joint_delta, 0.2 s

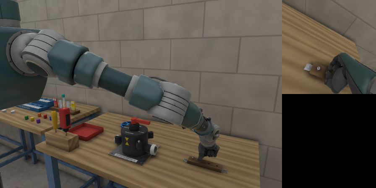R joints 43 61 -72 55 103 -25 -11, 558 -479 25, -3 16 -99, 99 -12 -5, 0, tips 17 35 107, 19 55 108, 7 44 68, -10 41 60, -22 41 55. Torso joints 841. Base. Camera -266 -640 538, 84 49 -24, 50 -87 -1

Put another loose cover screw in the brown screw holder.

R497496503494504501493500t500500500m500500500r500500500l501499500
